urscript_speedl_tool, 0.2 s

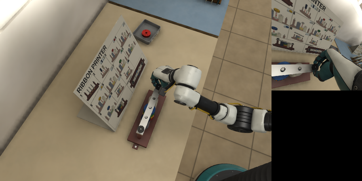R 137 849 490, 0 100 0, -61 0 79, 17, tips 10 29 123, 22 62 125, 4 62 125, -12 57 122, -27 59 109. Base. Camera 977, 4 88 48, 100 -5 0

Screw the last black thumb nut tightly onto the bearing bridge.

speedl(in_tool([0.000, -0.005, 0.000, 0.00, 0.02, -0.18]), a=5)
rq_move(247)
set_thumb([0.006, 0.005, 0.000])
set_index([0.000, 0.000, 0.000])
set_middle([0.000, 0.000, 0.000])
set_ring([0.000, 0.000, 0.000])
set_little([0.000, 0.000, 0.000])
set_base([0.000, 0.000, 0.00])
